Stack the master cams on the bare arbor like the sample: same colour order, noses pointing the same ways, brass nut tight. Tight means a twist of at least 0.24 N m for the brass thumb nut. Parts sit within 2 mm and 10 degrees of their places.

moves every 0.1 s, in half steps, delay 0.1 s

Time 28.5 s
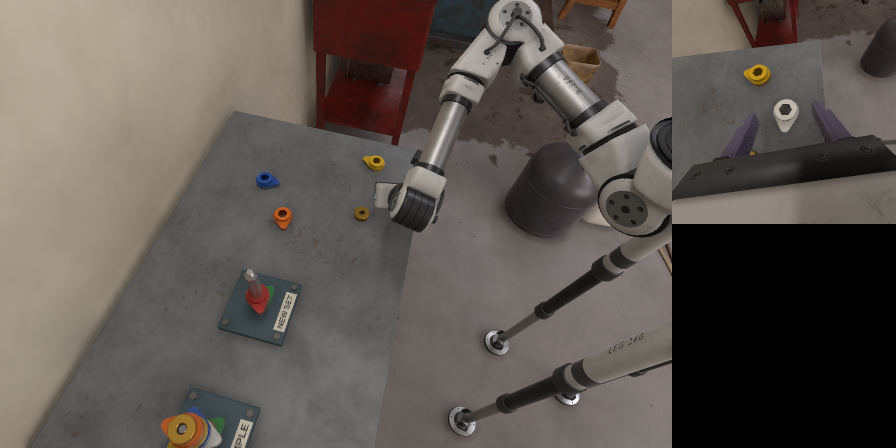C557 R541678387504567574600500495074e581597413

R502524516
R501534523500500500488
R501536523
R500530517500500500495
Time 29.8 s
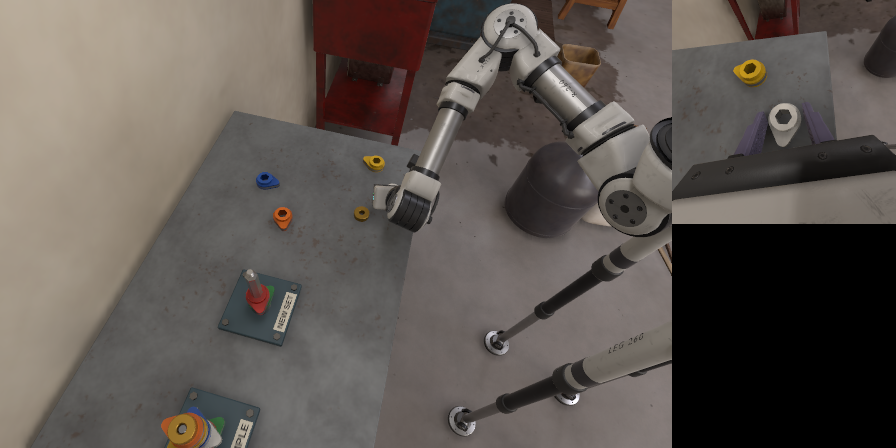C557 R542687393503567574600500496044e582601415

R500500500500500500490
R500500500500500500490
R500500500500500500490
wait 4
R490474491500494500500
R480446482500484500500
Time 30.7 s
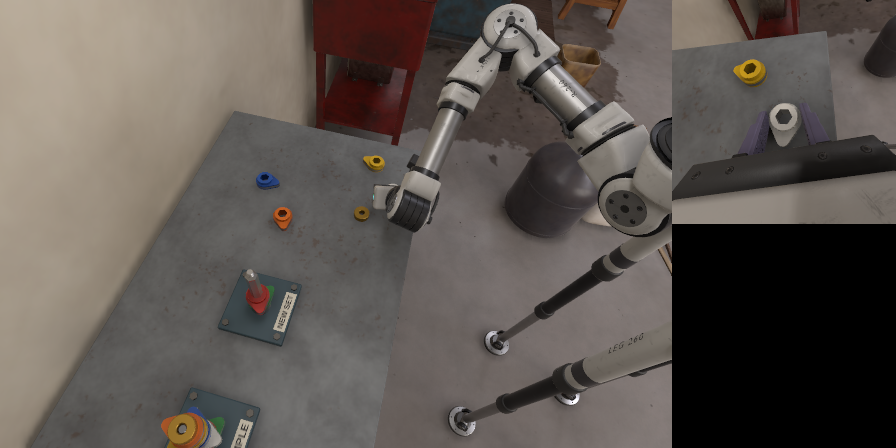C557 R542687392503567574600500496043e582600415

R463428467500472500500
R452430455500464500500
R442436446500460500500
R437442441500458500500
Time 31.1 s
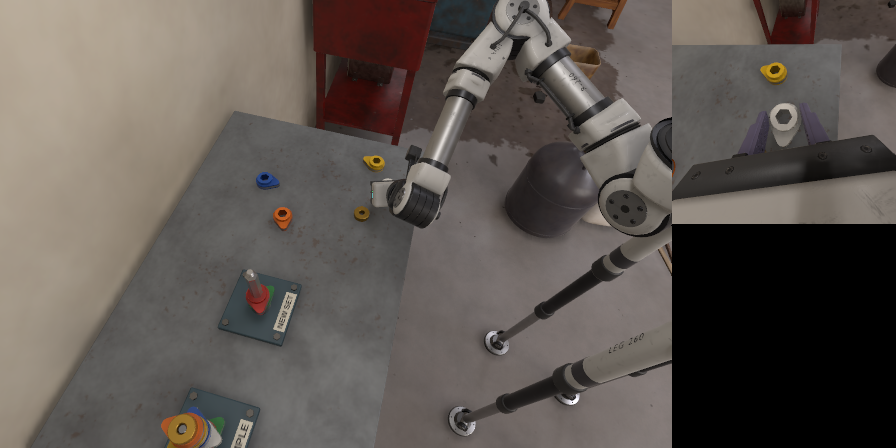C557 R535675387491567573599500513043e582593412

R434446438500458500500
R433452434500458500500
R432456433501458502500e481504486
R431458431501458502500e482512492
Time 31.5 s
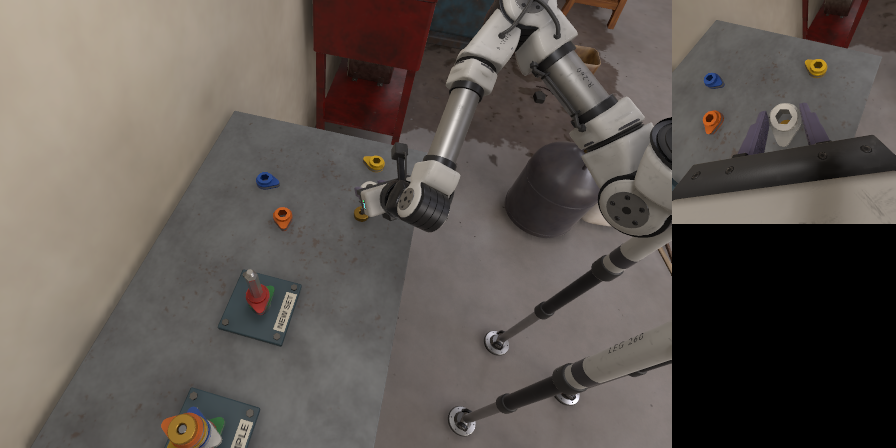C557 R522664374470568567591499541043e579586407

R430460433500460500500
R429458431500458500500e480506487
R432460426500458500500e481518495
R432460428498458501500e481516490
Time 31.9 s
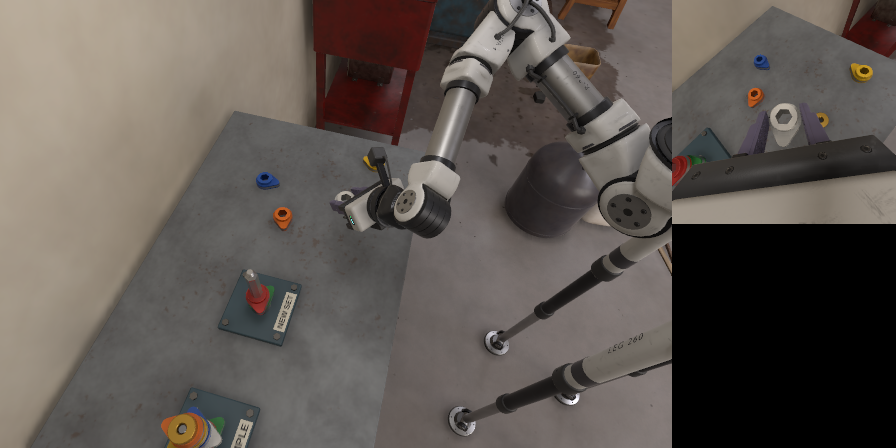C557 R507655358450568554573499568043e573589404

R432460428499458503500e479522491
R432458428501458502500e477528492
R434464427500458500500
R432468428500458500500
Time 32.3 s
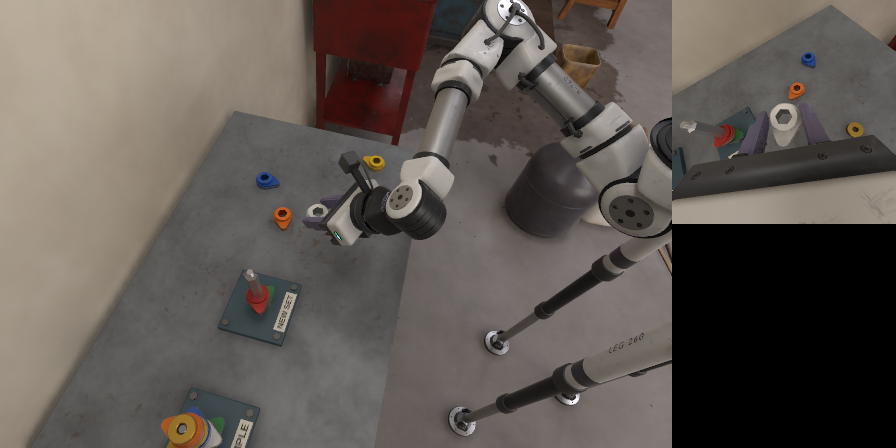C557 R493647343436567538550499586043e569593402

R433474425498458501500
R433482425498458501500
R433492425498458501500
R436500427501460502500
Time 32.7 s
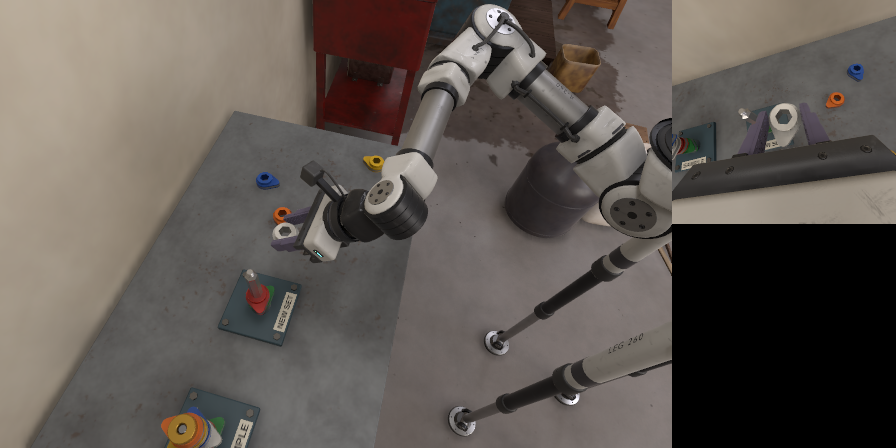C557 R480642328429568517523500597043e564595397

R446506435501466502500
R458510450500474500500
R476508473498484501500
hold
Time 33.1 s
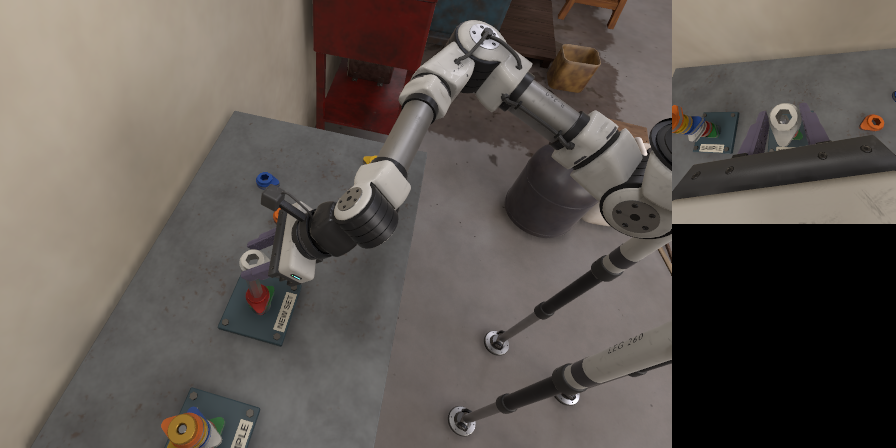C557 R469643316426568502502499600043e559599393

R500500500
hold
hold
R501508502
R499518503
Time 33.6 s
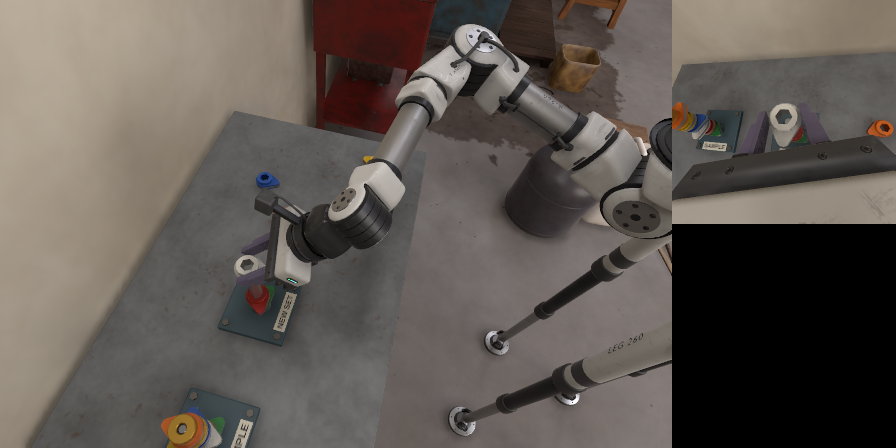C557 R469644316426567500500500600043e559599394

R499526503
R500528500
R502532499
R502538499e496516500
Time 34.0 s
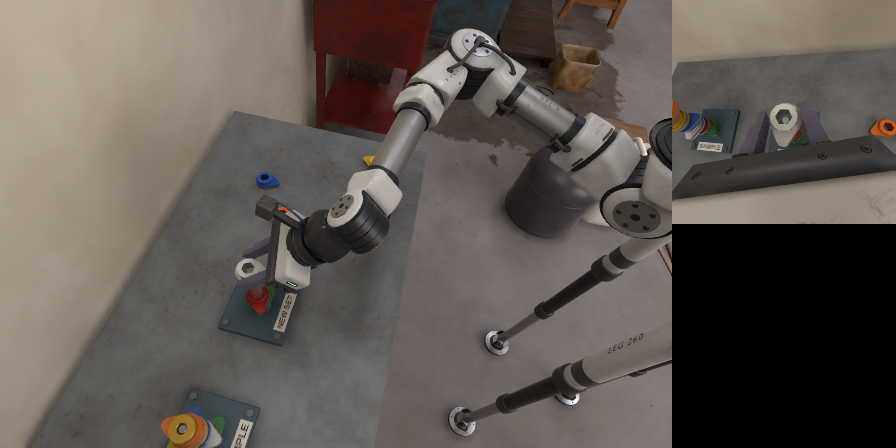C557 R469648316426567500500500600043e559601394

R500552500e496518500
R500564500500498500500
R500568500
R500562500
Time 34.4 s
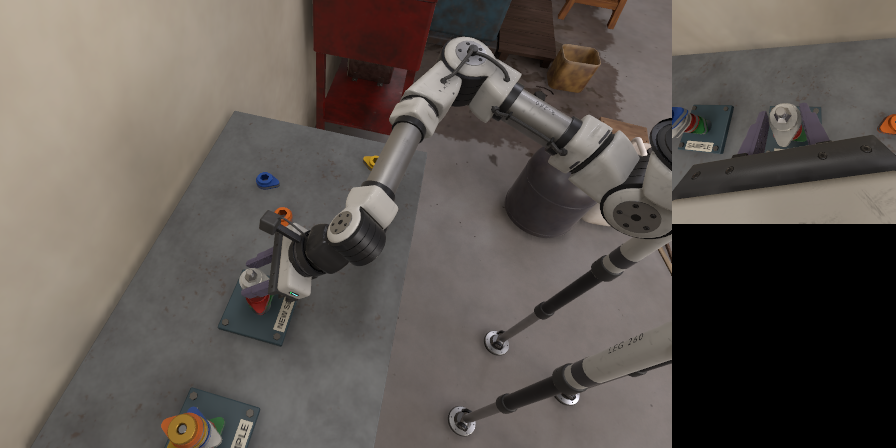C557 R469658316426567500500500600043e558606394

R500544500
R500528500500500500521
R500512500
R500506500
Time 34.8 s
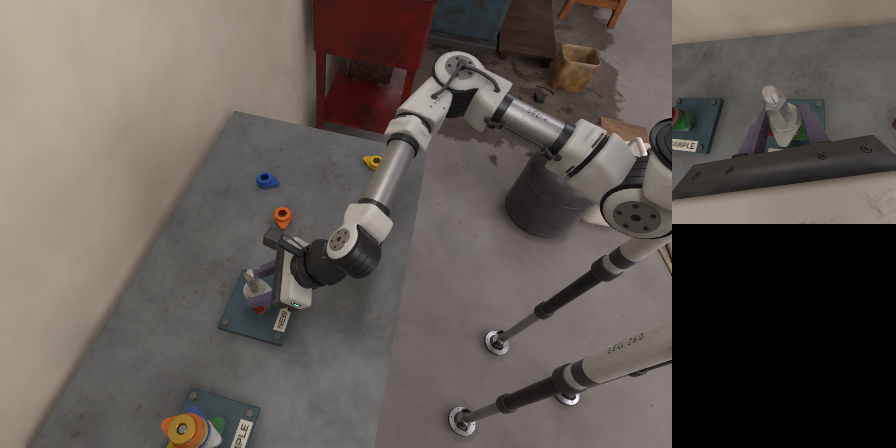C557 R469668316426567500500500600043e557612394

hold
hold
hold
hold
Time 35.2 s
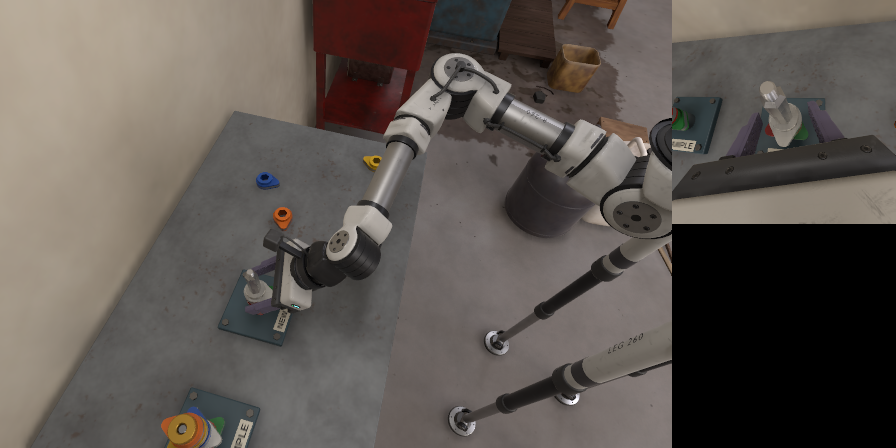C557 R469669316426567500500500600064e557612394

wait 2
R527492502500506500500
R552482507500512500505
R574476524501522502500
R576478549501530504507e523478525
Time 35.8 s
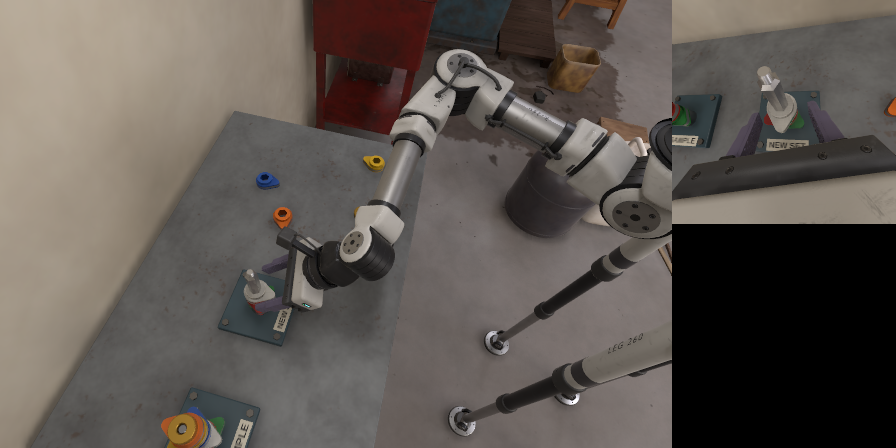C557 R478666318426567506508500600064e559610396

R551490579500532504500e531486533
R517500601501532504500e535494540
R487512613501530502500e535504538
R475514614501526502503e533506534
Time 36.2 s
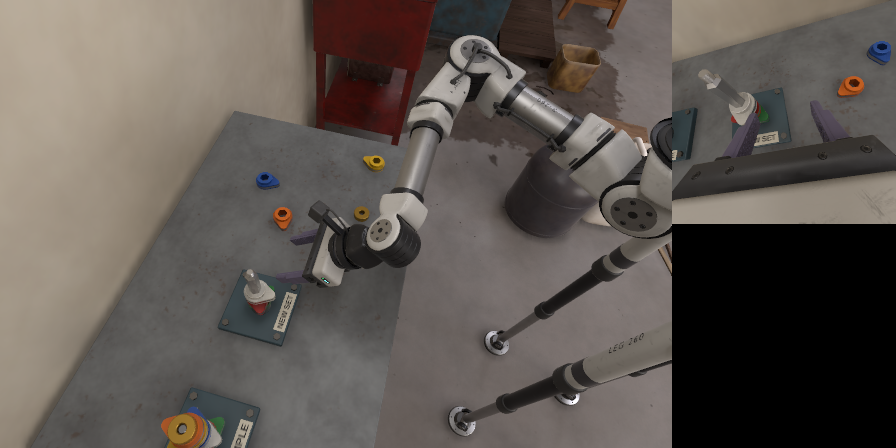C557 R483665336427565522529500596071e565609403

R469516611501524502500e529508529
R470518609501522502500e528510527
R470518609501522504500
R470520609503524503500
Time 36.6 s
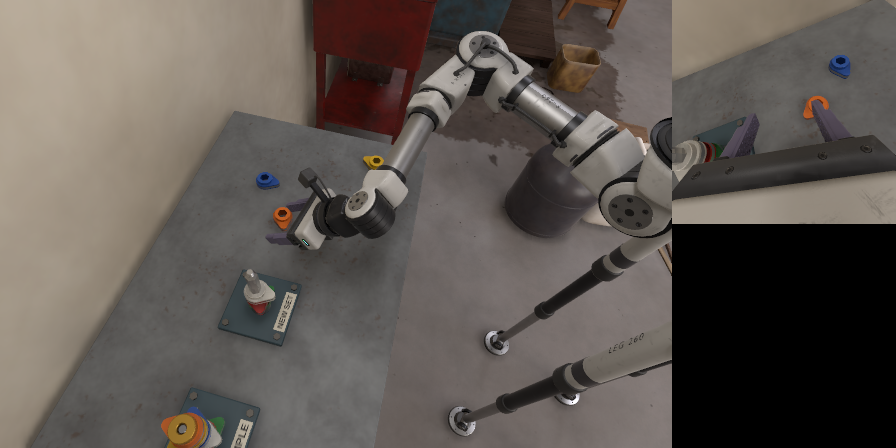C557 R477668356430564532542500591074e570610408

R472522608503524501500
R472524606501524502500
R472526606501522504500e513516512
R474530601501522504500e504518505
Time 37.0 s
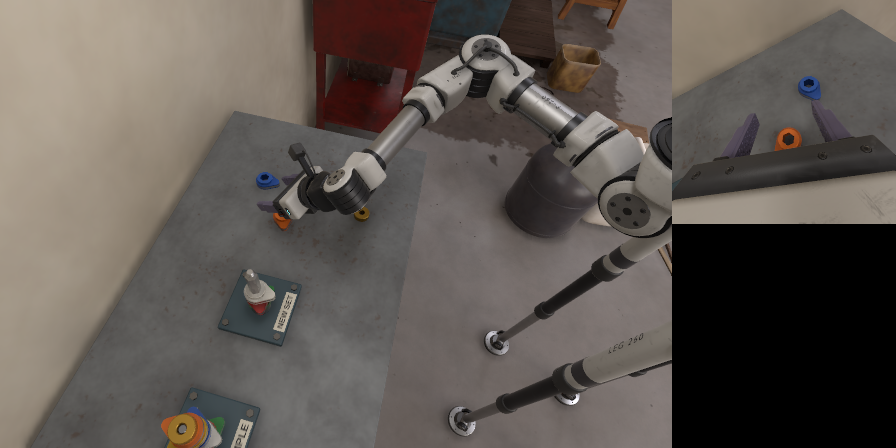C557 R471673378436562544557500582074e574614412

R478524584503518501500
R484518562503514501500
R492512533
hold
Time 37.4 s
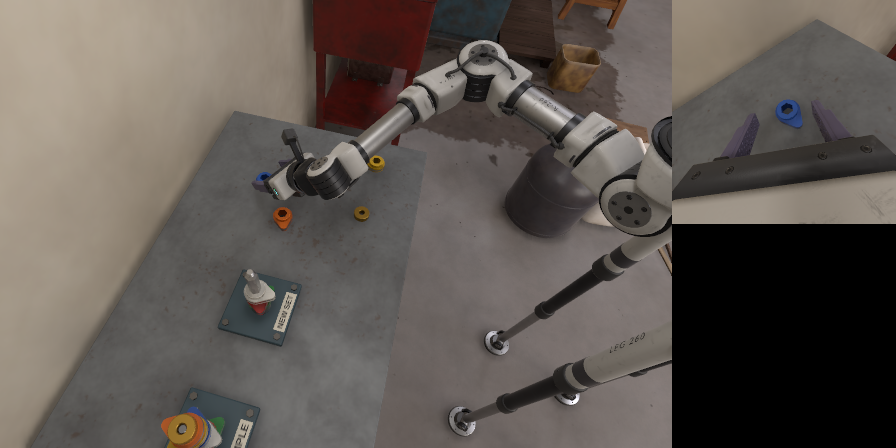C557 R467678393441561552566500575074e574617412

hold
hold
hold
R491516506500500500493
R484530513500500500488
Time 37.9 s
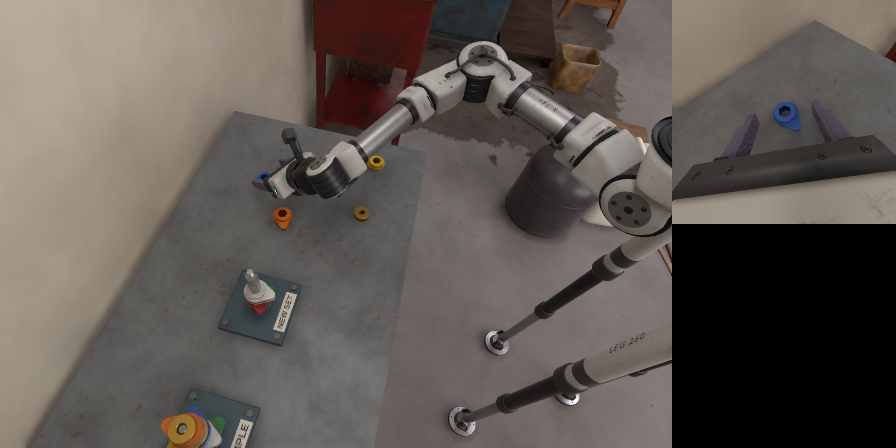C557 R467678394440561553566500575074e574618412

R480538515
R483534511500500500491
R489526509
R492520507
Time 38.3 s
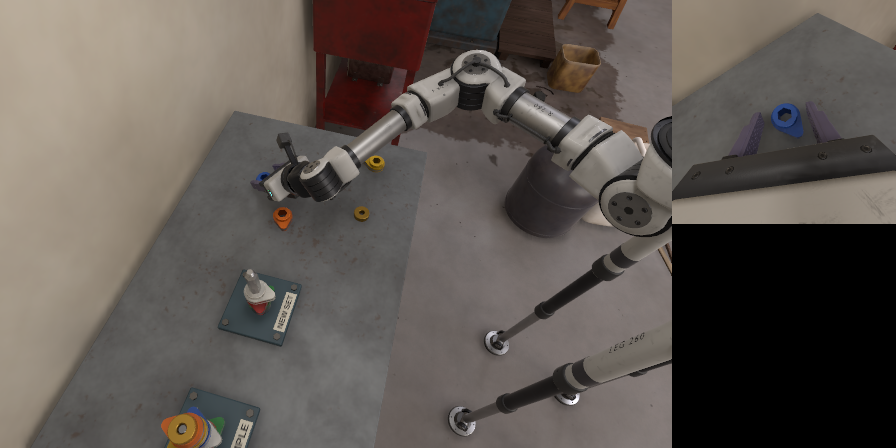C557 R463685397441561553566499575060e572623411

R497512503
hold
hold
R500500500500500500460
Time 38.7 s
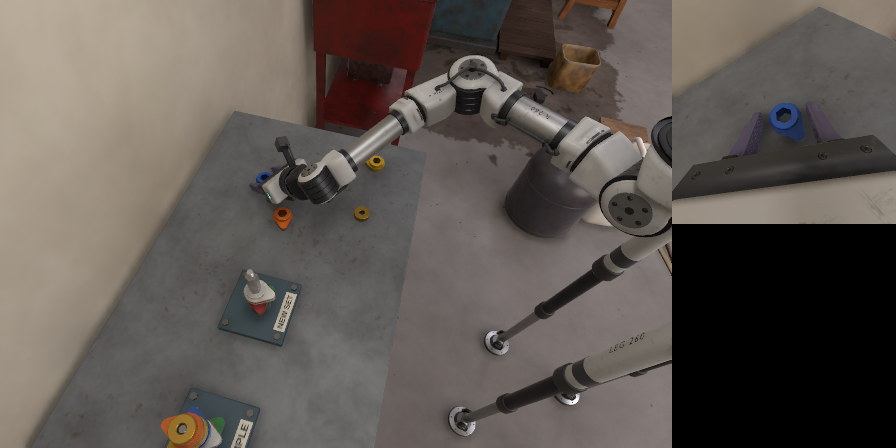C557 R462687397441561553566500575060e572624410

R500500500500500500460
R500500500500500500460
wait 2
R500500500500500500460
R500500500500500500490
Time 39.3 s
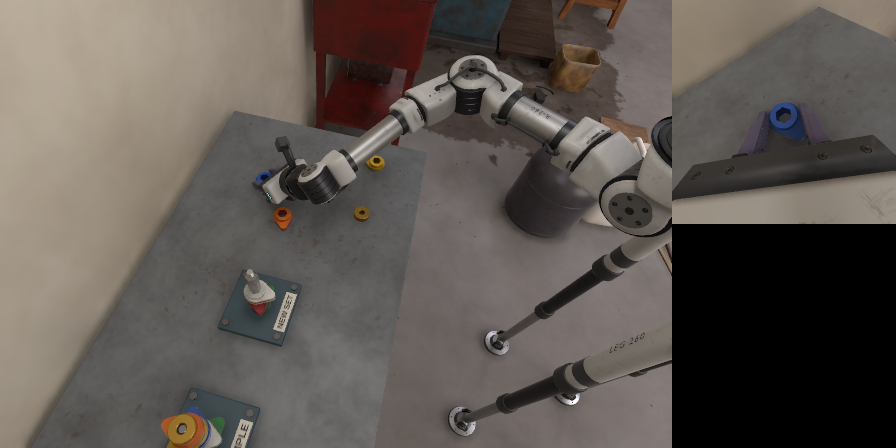C557 R462687397441561553566500575043e572624410

R500500500500500500490
R500500500500500500490
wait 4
R500476494500492500500
R498454486500484500500
R496442474498474501500
R498448462498466501500e527460519
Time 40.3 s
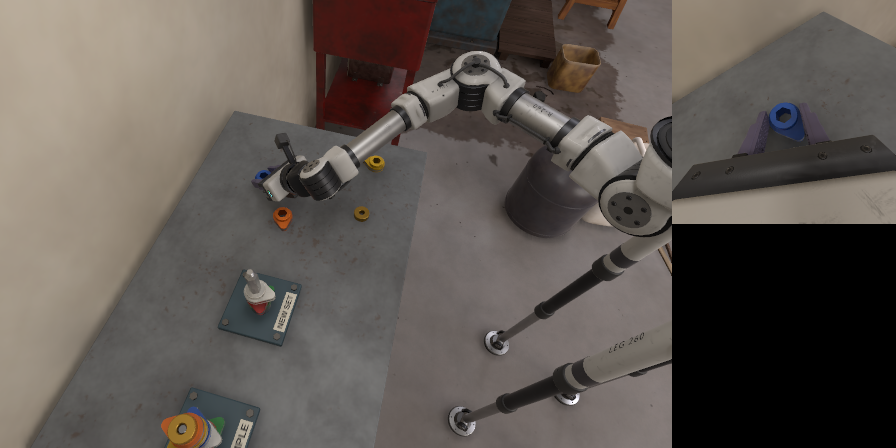C557 R462681395437561548561500580043e575619413

R498452458500460500500e529456519
R499454455500460500500e528460517
R498454453500460500500e528464515
R500460451500460500500e524468512
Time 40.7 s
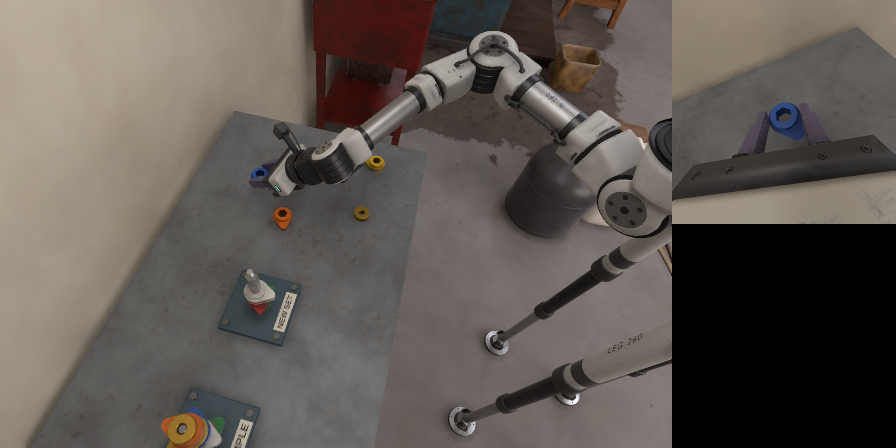C557 R462672387427561529537500593043e580611416

R499462449500460500500e523468510
R501462448500460500500e517464504
R502462445500460500500e513464501
R502464445500460500500e509458496
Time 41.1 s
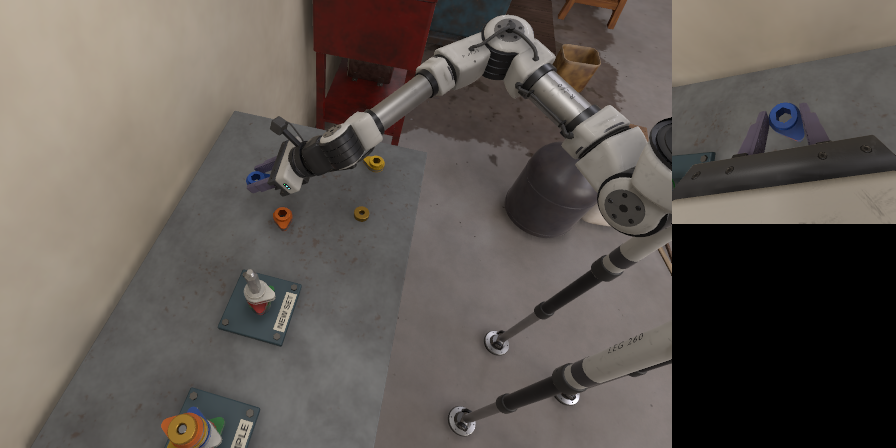C557 R462664376421561508510500599043e584604417

R502468445500462500500e506458493
R504468445500462500500e504452490
R505468442500460500500
R505466442500460500500e498460486
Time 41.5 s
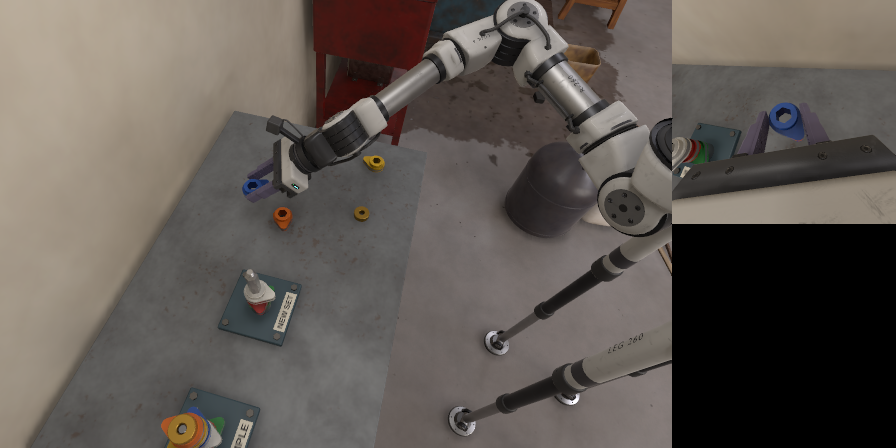C557 R463658365422561487483499599043e585595415

R505468444500460500500e500484494
R505468442498460501500e498506501
R505468444498462501500e494530507
R507468441500460500500e489554511
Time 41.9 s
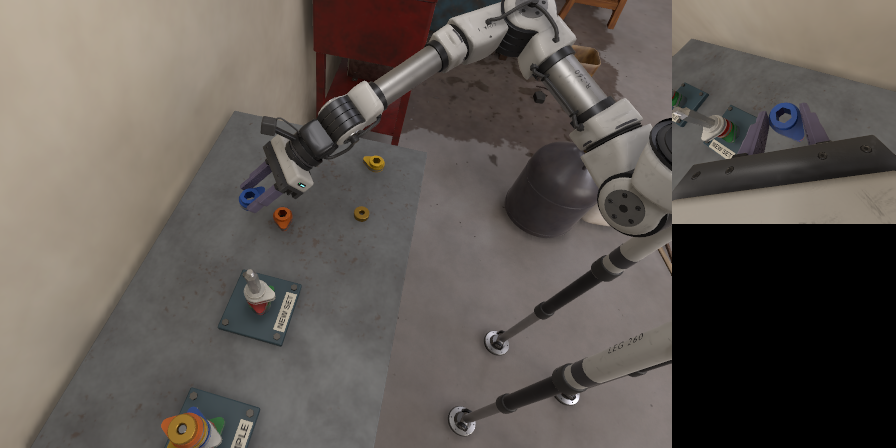C557 R464652355428561468460500591043e584593414

R508470441500460500500
R508474441500460500500
R507478443500460500500
R509480442500460500500
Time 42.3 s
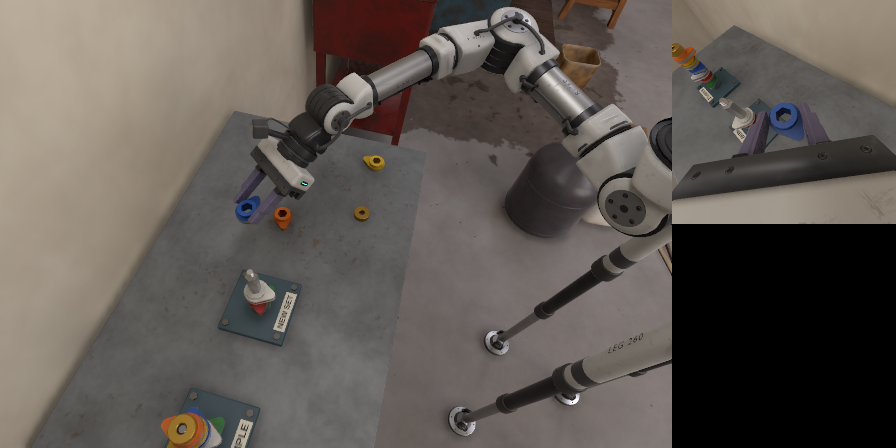C557 R465645342441561448434500575043e580607415

R511484442500460500500
R511488442498460501500
R508494441498460501500
R508498441500460500500
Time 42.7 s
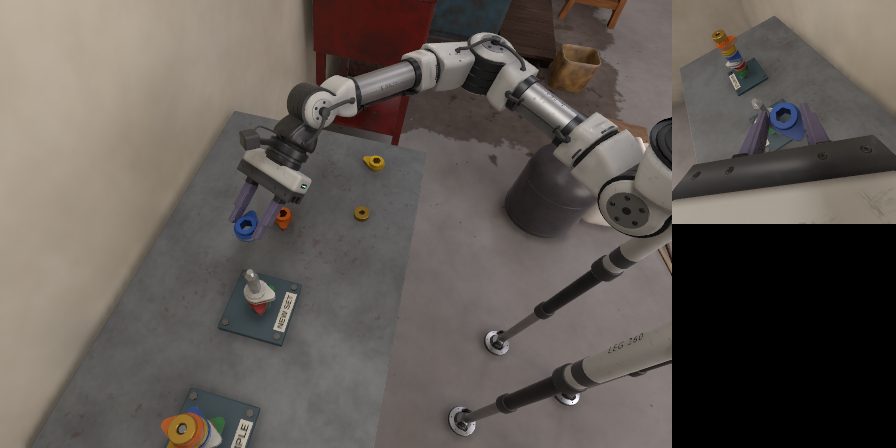C557 R468642330458561433416500553043e572616410

R510502440500460500500
R512504444500462500500
R509506453500470500500
R506506465500478500500
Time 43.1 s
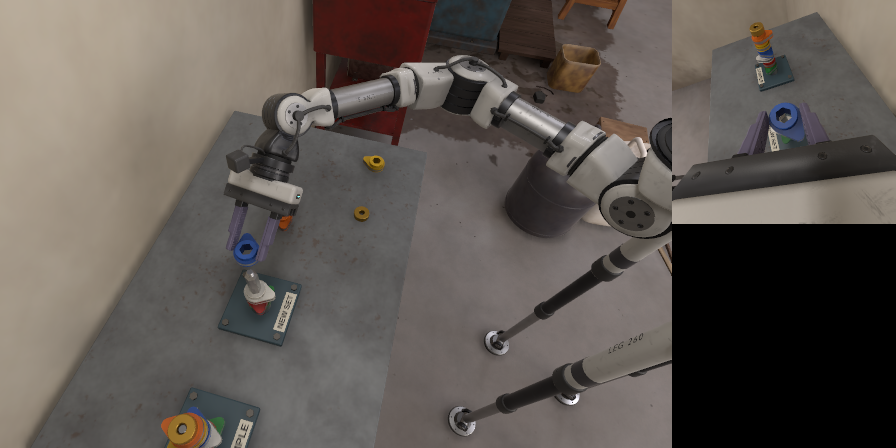C557 R469643320475561425405500532043e565620404

R503502481500488500500
hold
hold
hold
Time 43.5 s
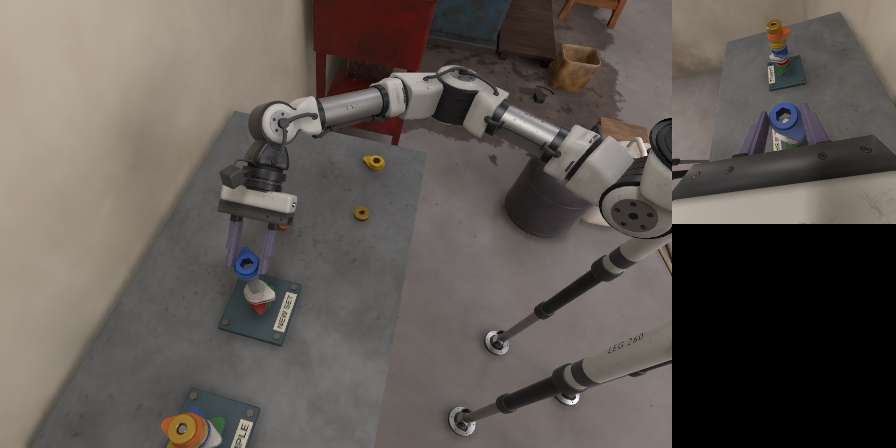C557 R470644315483561423402500521043e561621400

R500500500
R501506497
R501514497500498500500
R502524499
R500528500
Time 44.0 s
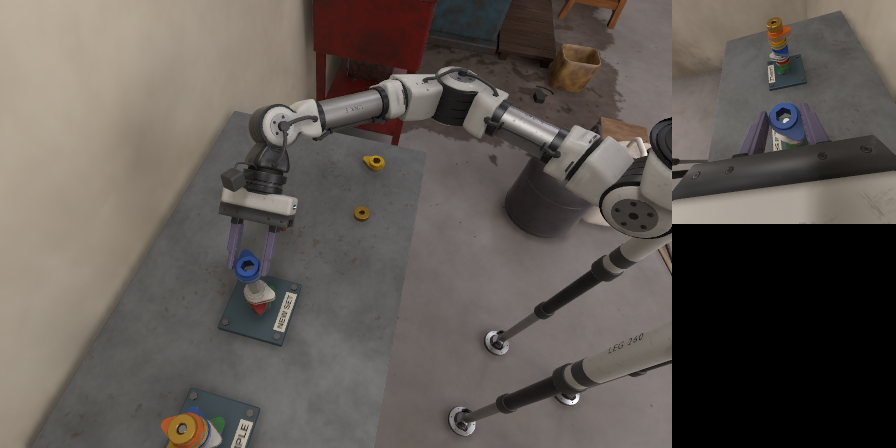C557 R470646315484561422402500521043e561623400

R500534500
R500540500
R501552502
R500560500
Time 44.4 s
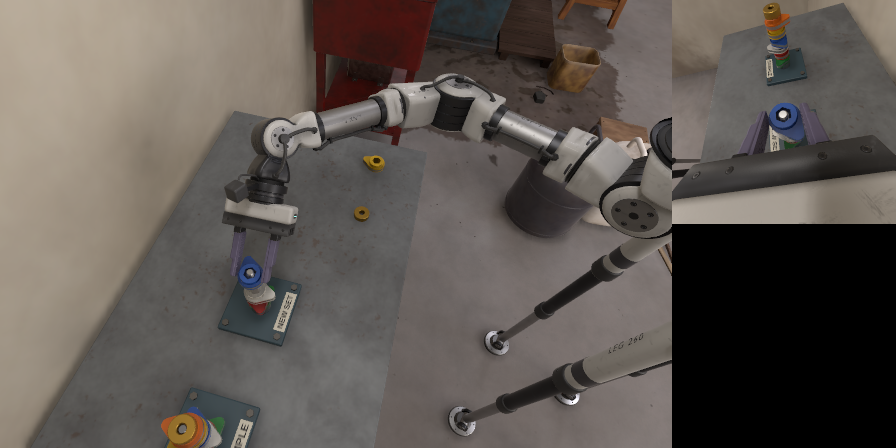C557 R470653315484561422402500521043e561626400

R500556500
R500540500
R500522500501500502521
R500508500
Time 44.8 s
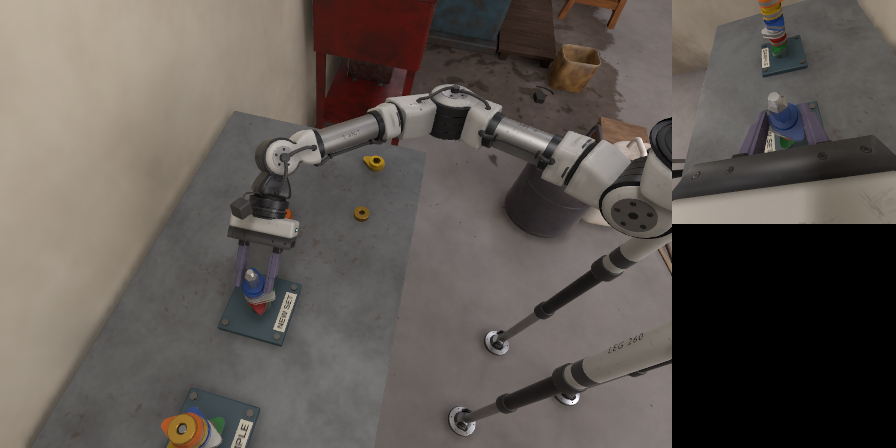C557 R470663315484561422402500521043e562632400

R500502500500500500500
hold
hold
hold
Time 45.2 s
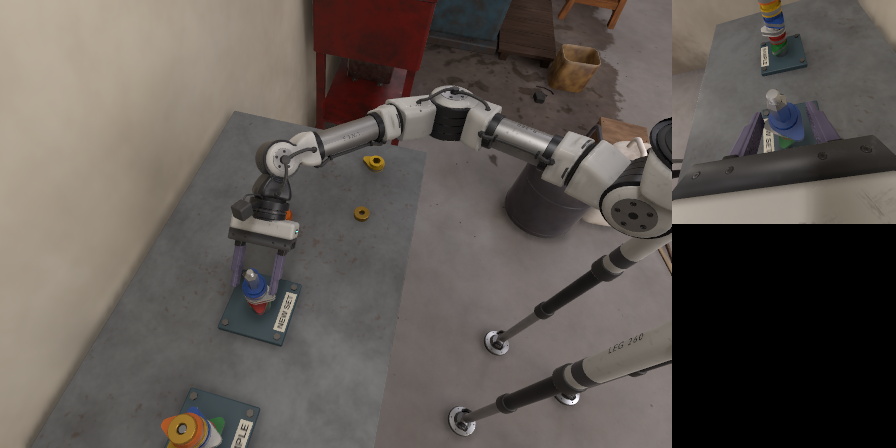C557 R470664315484561422402500521064e562632399

hold
hold
R504488526500512500500
R511476554502524499503
R518472583502534499500
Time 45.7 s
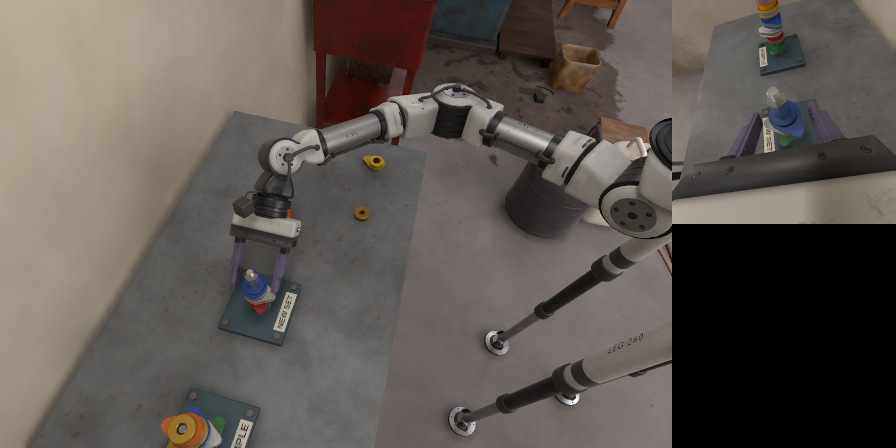C557 R471661320478561424404500528064e566630404

R526480591502538499505
R530492600500540500500e592466573
R534498601500540500507e590464563
R537506604502540499500e593466560
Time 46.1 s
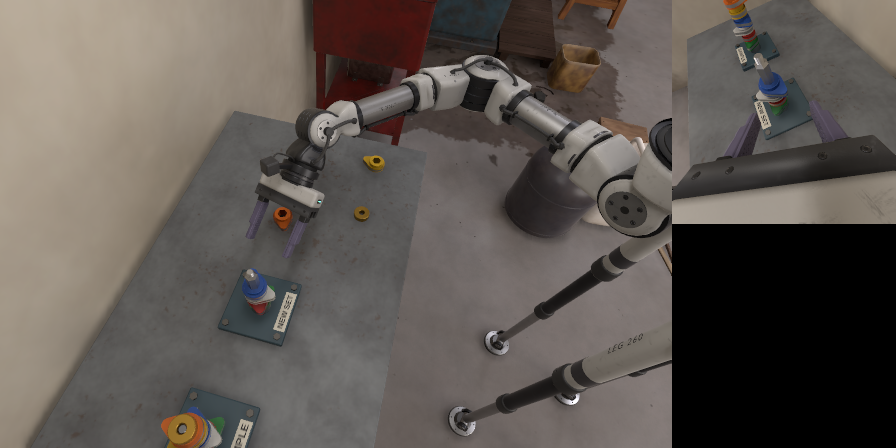C557 R476659336460562432414500550071e578626415

R539508603502540499500
R540512605501540497500
R539510603501540497503
R543512601502540499500
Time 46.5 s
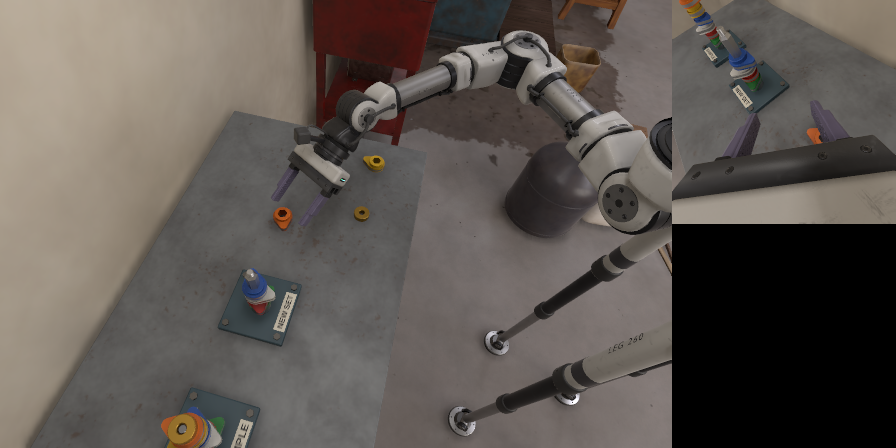C557 R484660357444563446431500573074e597618425

R550514596502540499500
R556516592501540497500
R562520585501540497500
R568522578499540498500
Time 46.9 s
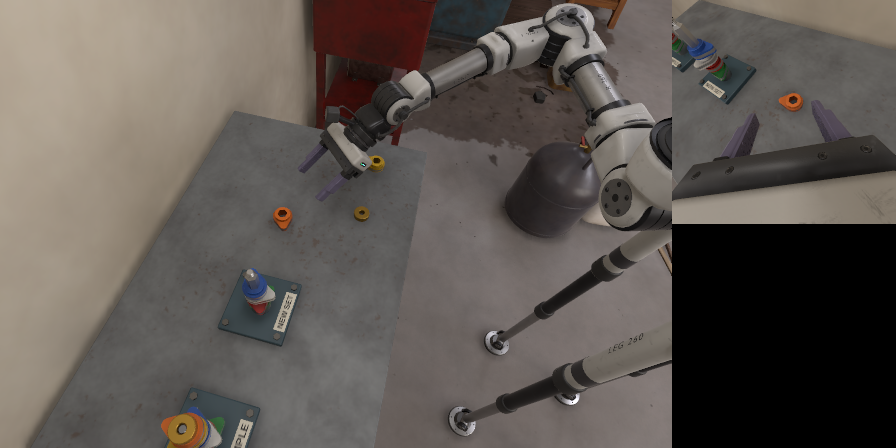C557 R495664379430564467458500591074e619603429

R577526573499540498500e584480501
R581530569499542498500e598534508
R585530567501542497500
R585528567502542499500
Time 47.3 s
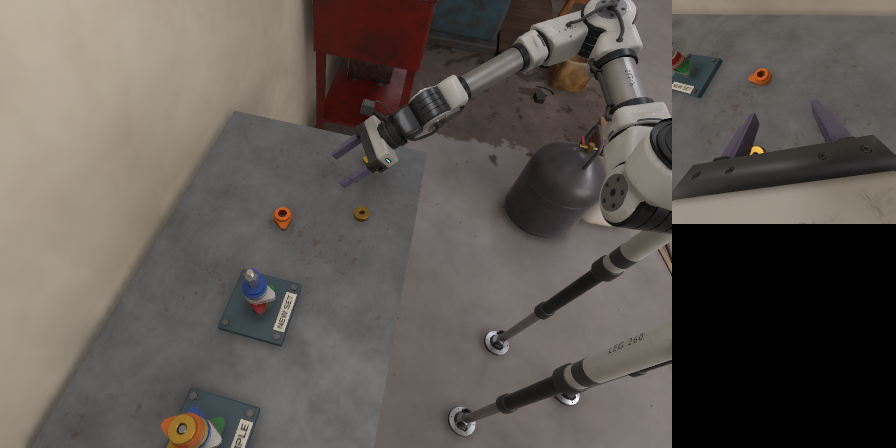C557 R512670393425565488485500599074e638606429

R585528567502542499500
R587530566499540498500e596562481
R584528563499538498500e590548477
R571524553499534498500
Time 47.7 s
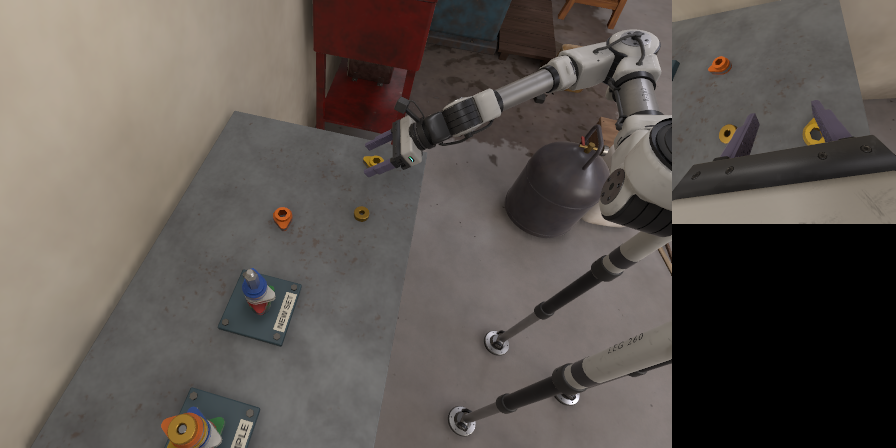C557 R527674405424565507510500600074e654617428

R554520539499526498500
R530512522501514497500
hold
hold
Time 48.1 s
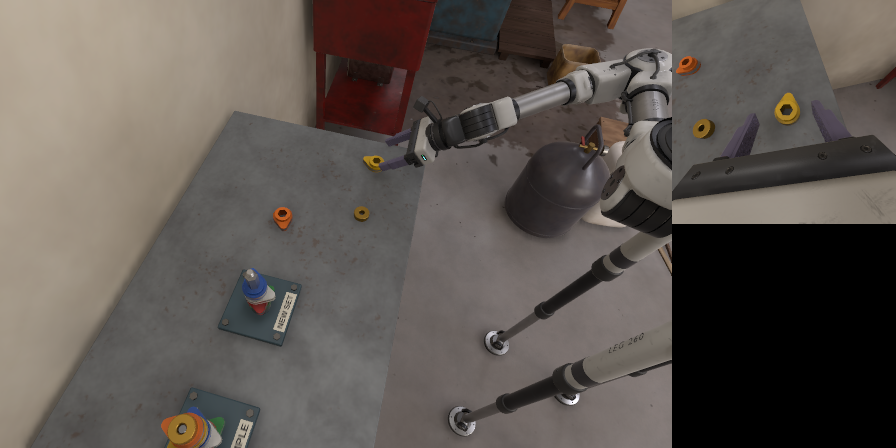C557 R536678412427566519525500597074e666624423

R500500500500500500500
hold
R494510502500500500493
R483524505e481518507
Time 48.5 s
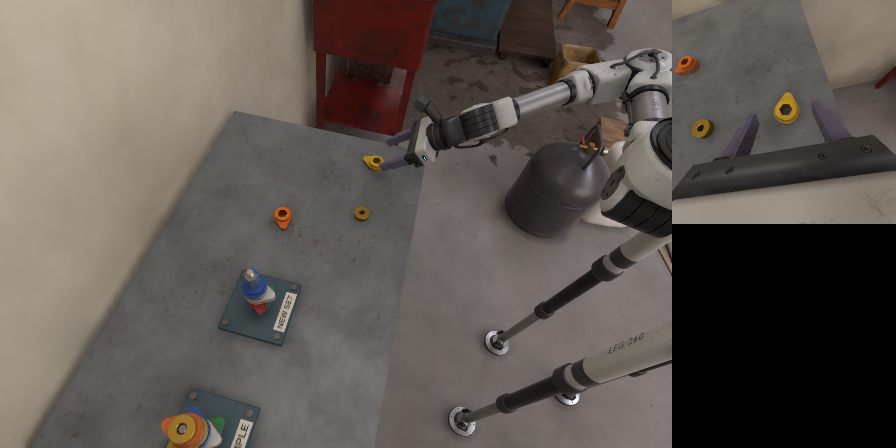C557 R536678412427566519525500597074e666624423

R477536507500500500488e473526509
R479536506
R483528507500500500487
R488524503
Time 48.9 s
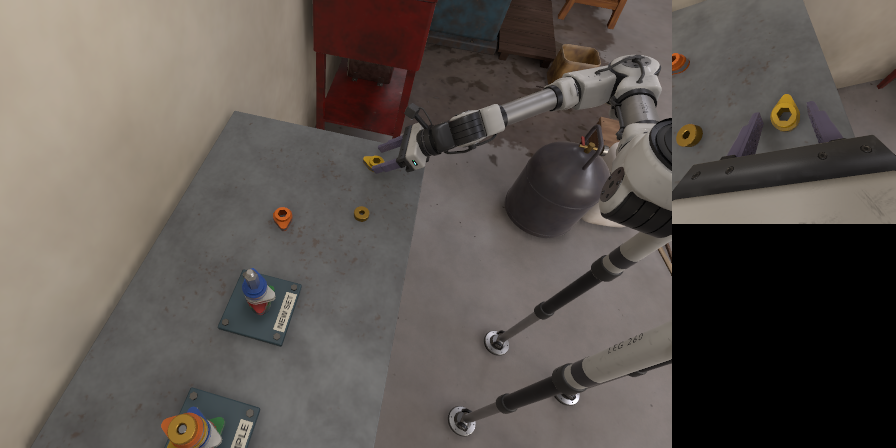C557 R532684413427566519525500597060e662628425

R492516501
R496508500
hold
hold
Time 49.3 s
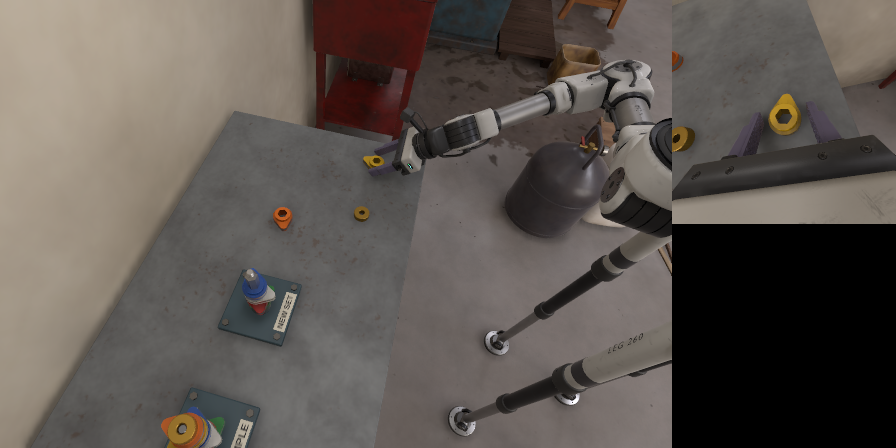C557 R531687413427566519525500597060e660631425

R501500502500500500460
R500500500500500500460
R500500500500500500460
R500500500500500500460
R500500500500500500490
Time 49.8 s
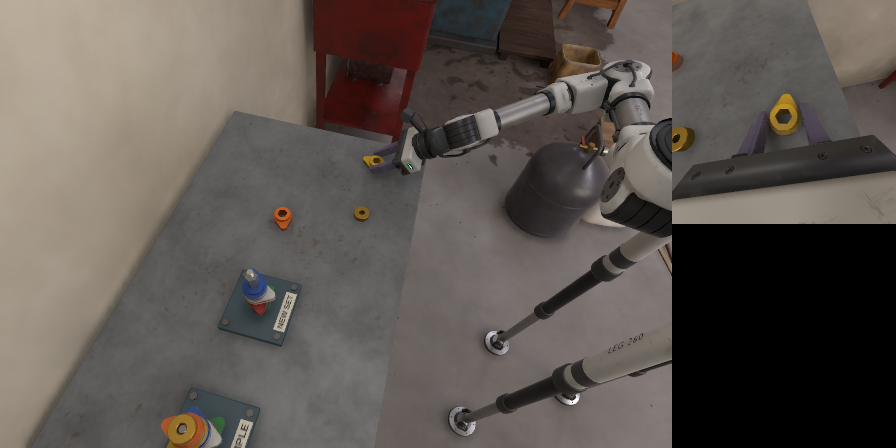C557 R531687413427566519525500597043e660631425

R500500500500500500490
R500500500500500500490
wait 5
R494474490500494500500
R485448478500488500500e485444510
R471430454500480500500
